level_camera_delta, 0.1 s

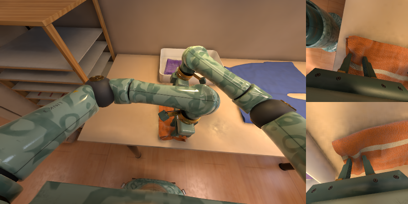R 104 434 363, -22 97 2, -7 0 -100, 32. L 86 435 166, -20 98 0, 5 1 100, 33. Base. Head 5 55. Camera 463, 0 82 57, 100 0 0

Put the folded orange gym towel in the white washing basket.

R500501503500500500506 L500501498500500500506 B500500500
